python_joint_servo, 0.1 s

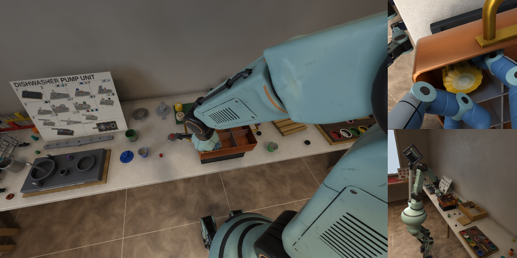R joints -25 3 134 -26 35 90, 315 98 137, 14 -15 -98, 70 -68 20, 44, tips 0 28 103, 29 15 151, -26 15 151. Torso joints 275. Base. Head -10 55. Camera 44 198 674, 57 -10 -82, -17 -98 0
arm.servo_j([-0.437, 0.049, 2.344, -0.452, 0.605, 1.577])
arm.gripper.move(0.044)
arm.move_thumb(0.000, 0.028, 0.103)
arm.move_index(0.029, 0.015, 0.151)
arm.move_middle(-0.026, 0.015, 0.151)
torso.move(0.275)
base.move(0.000, 0.000, 0.000)
head.move(-0.175, 0.959)

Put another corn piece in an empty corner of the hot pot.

arm.servo_j([-0.436, 0.055, 2.349, -0.459, 0.594, 1.584])
arm.gripper.move(0.041)
arm.move_thumb(0.000, 0.028, 0.102)
arm.move_index(0.026, 0.015, 0.150)
arm.move_middle(-0.022, 0.014, 0.151)
head.move(-0.173, 0.960)
